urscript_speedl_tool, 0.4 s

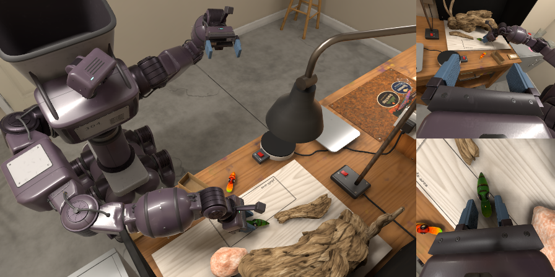R 99 838 355, 60 80 2, 3 0 -100, 35. L 42 571 867, 18 21 -96, -97 -11 -20, 94. Camera 882, -2 77 64, 100 3 0

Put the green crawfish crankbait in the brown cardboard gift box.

speedl(in_tool([-0.001, 0.000, 0.001, -0.01, -0.01, -0.01]), a=5) # right
rq_move(216) # right
speedl(in_tool([0.000, 0.000, 0.000, 0.00, 0.00, 0.00]), a=5) # left
rq_move(0) # left
